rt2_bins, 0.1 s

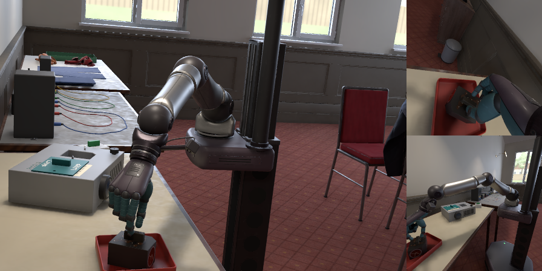R 381 712 88, 0 0 -100, 47 88 0, 14, tips 15 27 124, 15 67 126, 6 44 74, -10 40 66, -21 39 60. Camera 473 1743 539, -20 -95 -23, -98 19 9

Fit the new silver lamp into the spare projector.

0 129 116 139 128 128 121 225 128 130 128 128 125 128 128 128 128 128 128 128 128 128 128
